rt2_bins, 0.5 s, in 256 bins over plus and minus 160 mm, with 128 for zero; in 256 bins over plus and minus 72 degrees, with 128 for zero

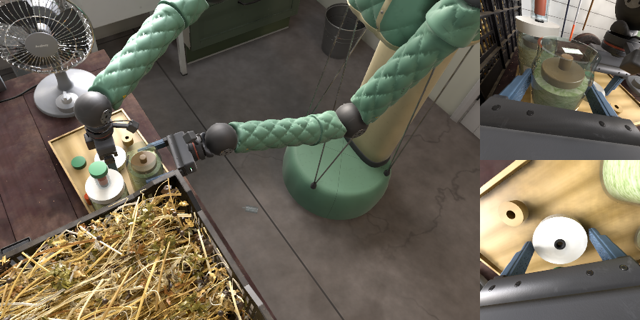R 1030 28 809, 0 0 -100, 7 100 0, 98. L 952 148 883, 98 -10 -18, -11 -99 -1, 91. Base. Camera 1039 751 1771, -30 -48 -82, -90 44 6

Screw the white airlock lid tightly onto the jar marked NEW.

0 128 128 127 129 128 128 82 128 128 128 128 128 128 74 128 128 128
